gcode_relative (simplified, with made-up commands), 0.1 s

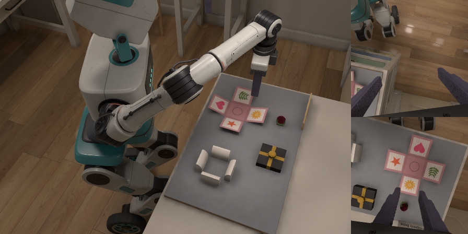R 510 -67 174, -1 0 -100, 26 97 0, 42. L 355 305 270, 0 0 -100, 0 100 0, 128. Base. Camera 331 -881 1064, -8 61 -79, 100 4 -7

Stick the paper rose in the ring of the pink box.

T1 G91 G1 X17.8 Y-5.9 Z-12.5 A0.0 B0.0 C-1.1 S42.1
